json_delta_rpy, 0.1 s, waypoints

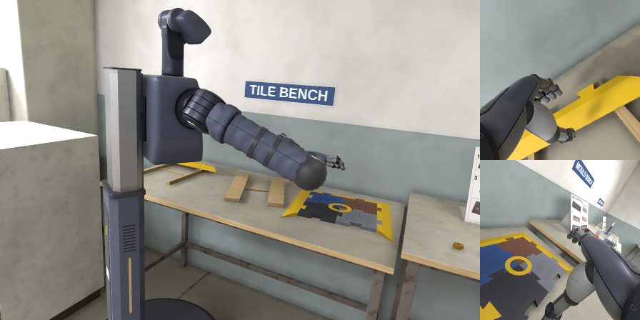R 573 -201 184, 49 3 -87, 77 -48 42, 96, tips 15 -36 106, 22 130 107, 4 130 108, -12 131 104, -31 125 83. L 385 629 74, 19 -1 -98, -86 -48 -17, 68, tips 15 -6 124, 21 -88 125, 4 -88 125, -13 -88 122, -28 -90 109. Base. Camera -328 -1078 530, 51 83 -24, 86 -51 6

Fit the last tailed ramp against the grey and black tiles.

{"right": {"position": {"x": 0.6, "y": -0.2, "z": -0.8}, "rotation": {"roll": 0.0, "pitch": 0.2, "yaw": -0.1}, "grip": 0.99, "thumb": {"thumb_x": 0.1, "thumb_y": 0.0, "thumb_z": 0.1}, "index": {"index_x": -0.1, "index_y": 0.5, "index_z": -0.5}, "middle": {"middle_x": 0.2, "middle_y": 0.4, "middle_z": -0.5}, "ring": {"ring_x": -0.1, "ring_y": 0.1, "ring_z": -0.1}, "little": {"little_x": 0.0, "little_y": 0.3, "little_z": -0.3}}, "left": {"position": {"x": -7.8, "y": 14.8, "z": -2.1}, "rotation": {"roll": -0.5, "pitch": 0.4, "yaw": 1.9}, "grip": 0.71, "thumb": {"thumb_x": 0.1, "thumb_y": -0.1, "thumb_z": 0.0}, "index": {"index_x": 0.1, "index_y": 0.0, "index_z": 0.0}, "ring": {"ring_x": 0.0, "ring_y": 0.3, "ring_z": 0.0}, "little": {"little_x": 0.1, "little_y": -0.2, "little_z": -0.1}}}
